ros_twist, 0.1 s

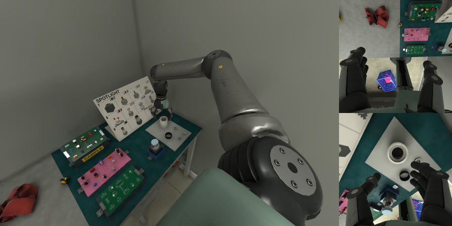R 586 -449 121, -1 0 -100, -63 -78 0, 69, tips 0 -44 145, 23 42 146, 0 42 147, -23 42 146. L 564 175 503, 0 0 -100, 0 -100 0, 126, tips 0 76 145, 23 -74 147, 0 -74 147, -23 -74 147. Base. Head -44 41. Camera 116 -61 679, 54 -53 -66, -69 -72 0

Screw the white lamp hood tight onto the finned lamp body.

right_twist: {linear: {x: 0.069, y: -0.090, z: -0.052}, angular: {x: 0.02, y: -0.03, z: 0.68}}
right_gripper: {position: 0.069}
right_thumb: {thumb_x: 0.000, thumb_y: 0.000, thumb_z: 0.000}
right_index: {index_x: 0.000, index_y: 0.000, index_z: 0.000}
right_middle: {middle_x: 0.000, middle_y: 0.000, middle_z: 0.000}
right_ring: {ring_x: 0.000, ring_y: 0.000, ring_z: 0.000}
left_twist: {linear: {x: 0.000, y: 0.000, z: 0.000}, angular: {x: 0.00, y: 0.00, z: 0.00}}
left_gripper: {position: 0.126}
left_thumb: {thumb_x: 0.000, thumb_y: 0.000, thumb_z: 0.000}
left_index: {index_x: 0.000, index_y: 0.000, index_z: 0.000}
left_middle: {middle_x: 0.000, middle_y: 0.000, middle_z: 0.000}
left_ring: {ring_x: 0.000, ring_y: 0.000, ring_z: 0.000}
cmd_vel: {linear: {x: 0.000, y: 0.000}, angular: {z: 0.00}}
head: {pan: 0.00, tilt: 0.00}
